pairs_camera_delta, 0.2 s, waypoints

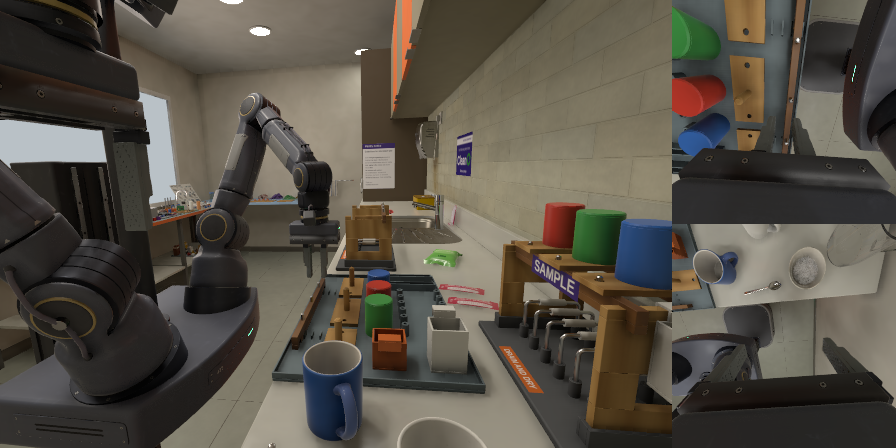R -182 4 219, 3 98 18, -13 18 -97, 110. L -46 114 750, 3 98 18, -99 0 14, 23. Base. Camera 341, -3 -98 -18

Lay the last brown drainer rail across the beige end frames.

R: position x=+0 y=+0 z=+0 | L: position x=-12 y=+29 z=-15 rotation rx=-0.3 ry=-0.1 rz=+0.1 | base forward=+0 left=+0 turn_left=+0.0
